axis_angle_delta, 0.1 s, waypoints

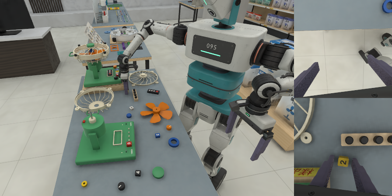R 242 -560 16, 0 0 -100, 70 72 0, 46. L 350 285 208, 0 0 -100, -47 -89 0, 128. Base. Camera 916 352 756, -57 -58 -59, -70 71 -2

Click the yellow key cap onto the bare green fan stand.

right position: 0.1 0.0 -0.1; rotation: -0.11 -0.97 0.20 0.2; gripper: 0.6
left position: -0.1 0.0 0.0; rotation: -0.59 -0.28 0.76 0.6
base: -0.1 0.0 0.0
